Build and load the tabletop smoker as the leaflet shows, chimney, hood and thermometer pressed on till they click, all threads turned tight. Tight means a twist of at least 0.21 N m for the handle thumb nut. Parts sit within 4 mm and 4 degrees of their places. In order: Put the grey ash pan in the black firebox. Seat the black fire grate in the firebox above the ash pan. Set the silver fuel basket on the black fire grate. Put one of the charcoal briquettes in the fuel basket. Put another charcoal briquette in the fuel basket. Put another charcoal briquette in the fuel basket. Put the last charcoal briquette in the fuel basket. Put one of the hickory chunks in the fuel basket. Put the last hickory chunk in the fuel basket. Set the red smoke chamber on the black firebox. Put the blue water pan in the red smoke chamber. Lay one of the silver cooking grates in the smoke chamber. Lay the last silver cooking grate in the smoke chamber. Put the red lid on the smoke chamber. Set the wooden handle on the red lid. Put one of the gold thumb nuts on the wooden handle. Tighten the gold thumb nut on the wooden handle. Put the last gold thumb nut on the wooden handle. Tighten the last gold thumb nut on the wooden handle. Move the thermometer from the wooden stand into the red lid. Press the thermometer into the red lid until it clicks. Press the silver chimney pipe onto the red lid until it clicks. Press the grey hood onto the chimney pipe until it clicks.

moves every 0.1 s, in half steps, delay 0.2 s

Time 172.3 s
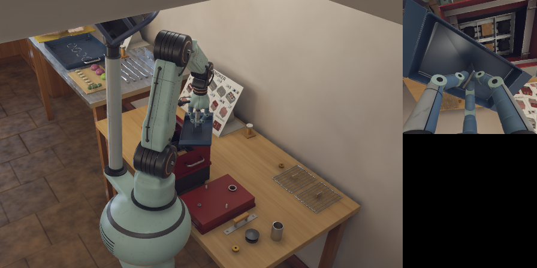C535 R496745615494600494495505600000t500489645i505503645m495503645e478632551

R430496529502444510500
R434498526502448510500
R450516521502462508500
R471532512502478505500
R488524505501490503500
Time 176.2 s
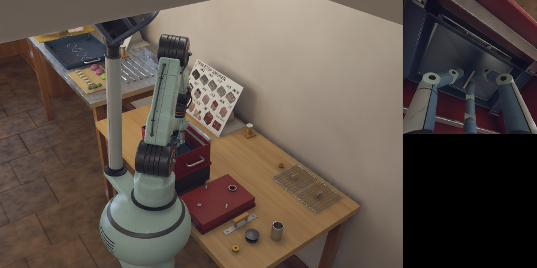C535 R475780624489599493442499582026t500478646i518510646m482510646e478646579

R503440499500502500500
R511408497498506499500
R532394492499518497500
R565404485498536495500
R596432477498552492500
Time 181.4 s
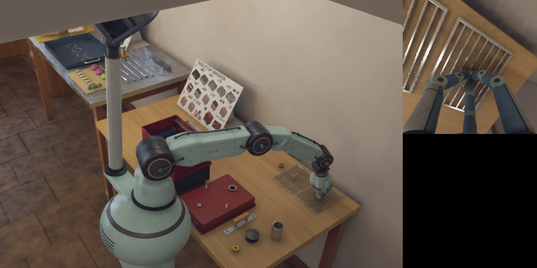C535 R640820587520597514559500419005t500487647i508505648m492505648e553720554

Rt500520490i481488485m520488485
Rt500528484i471483473m530482473
Rt500528482i469481470m532481470
hold
Ri470481471
hold
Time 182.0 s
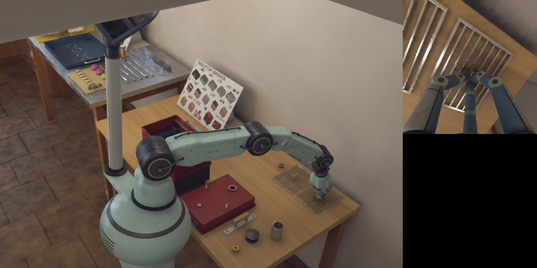C535 R640820587520597514559500419000t500491646i505504646m495504646e553720554

hold
R500484500
R498464499
R492436502500496500500
R482412508497490501500
R458404523493476501500
R435412533488462501500
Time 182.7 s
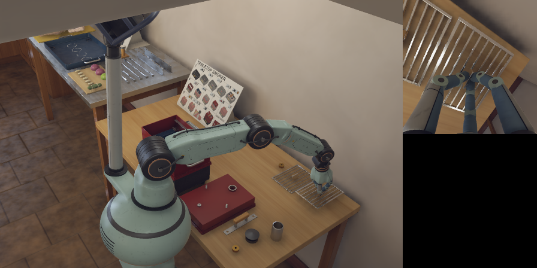C535 R638808588520597514562499421000t500491646i505504646m495504646e552707555

R418426542486452501500
R409442547486446501500
R407452548486444501500
R406452549486444504500
R408452548488446505500
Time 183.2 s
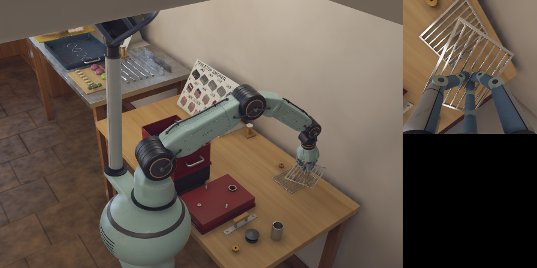C535 R617789599515598510589491455000t500491646i505504646m495504646e541681561

R409452547488446505500
R407452548488444505500
R404452548488442505500
R405452542490444506500
R403452541492446507500
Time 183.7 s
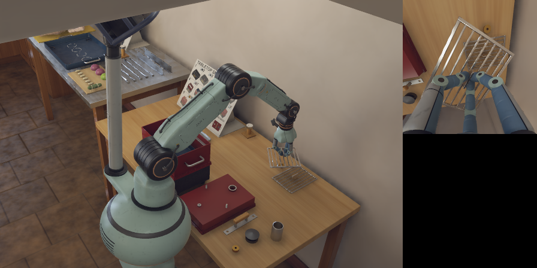C535 R591777611509599505599491506000t500491646i505504646m495504646e527666567

R400452539492444507500
R398452538494444508500
R397452536494444508500
R395452535494444508500
R392452533494444511500
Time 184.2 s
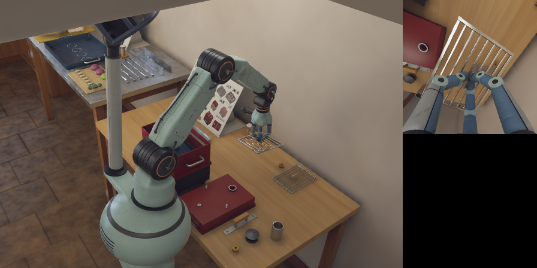C535 R564764621502600501584498555000t500491646i505504646m495504646e512654569

R388452531494444511500
R388454526497446510500
R387452526497446510500
R386452523498446512500
R385454520498446512500
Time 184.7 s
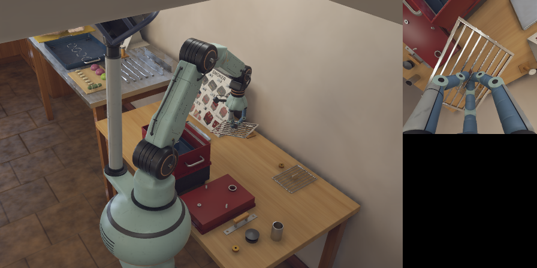C535 R534751628496600496546506589000t500491646i505504646m495504646e497645568

R384456517498446512500
R383454519501446512500
R384454517502448513500
R384456517501448514500
R384460517501448514500
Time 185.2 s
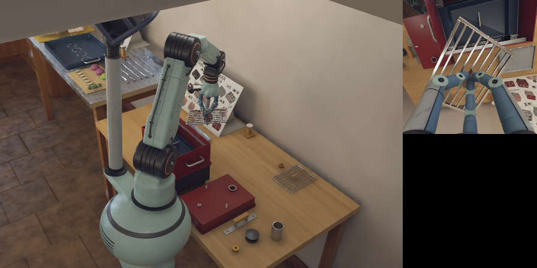C535 R503739633489599492497508600000t500491646i505504646m495504646e484639564

R383470519501448514500
R384496517503448515500
R391528517503452515500
R418566513503464511500
R448594508502476508500m530481471
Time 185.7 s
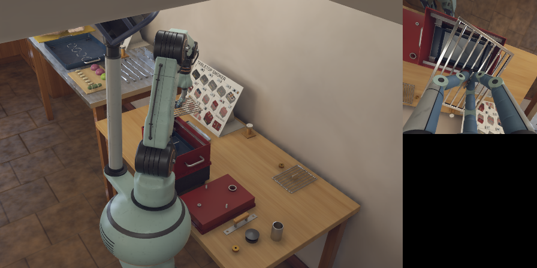C535 R472736637483598487451503587000t500491646i505504646m495504646e475638566

R475592505502488505500
R490572502501496503500
R497538501
hold
hold
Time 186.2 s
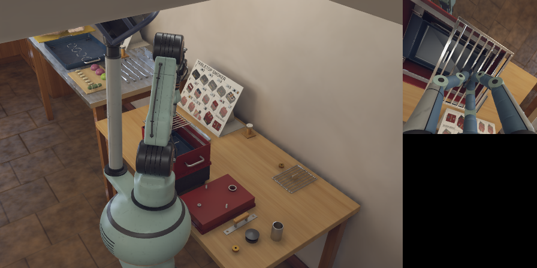C535 R465756638481597485441501581000t500491646i505504646m495504646e474644576

hold
hold
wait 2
R500516500502500496500
R500534500504500493500
R500542500
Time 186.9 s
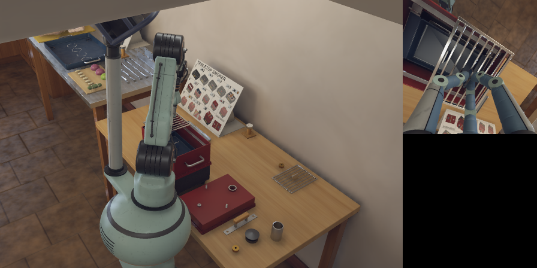C535 R465757638482597486441500581000t500491646i505504646m495504646e474644577

R498540499
R500530500
R500520500
hold
hold
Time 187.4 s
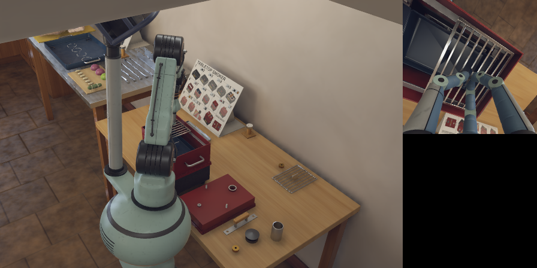C535 R465767638484598487441501581000t500491646i505504646m495504646e474647581

hold
Rt500514492i483489487m517489487
Rt500500501i499500500m501500500
Rt500498500i502501500m498501500
Rt500496500i503502500m497502500
Rt500490499i510505500m490505500
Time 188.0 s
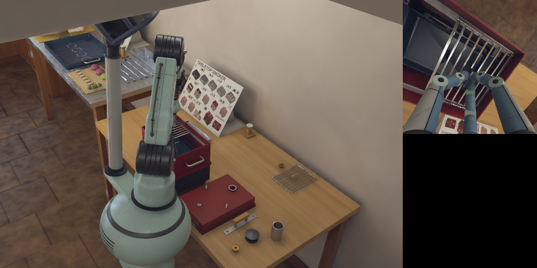C535 R465767638484598487441501581003t500488647i506505647m493505647e474647581

Rt500488499i510505500m490505500
Rt500494500i509504500
Rm495502500
R500490500
R500470500t500501500
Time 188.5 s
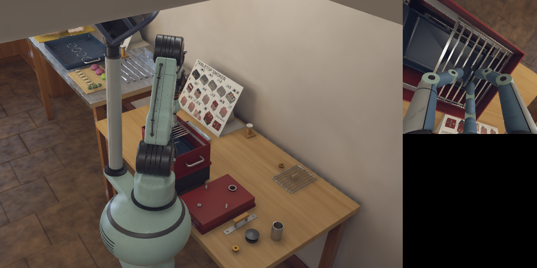C535 R465767638484598487441501581025t500478646i517511646m483511646e474647581

R505442498499504497500
R517412498499510497500
R541410495498524495500
R579444488496546491500
R608486485495562488500
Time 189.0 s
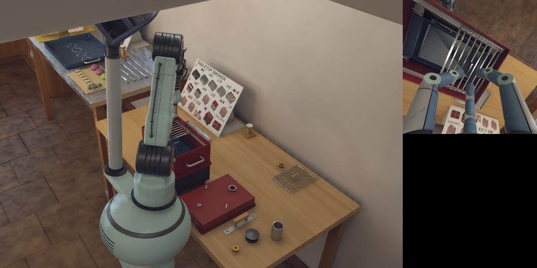C535 R469750637485598489449502586026t500479646i518511646m482511646e475641571

R619522484494570486500
R622546484495572484500
R619554484497570485500
R622556484499572486500
R622556484500572487500
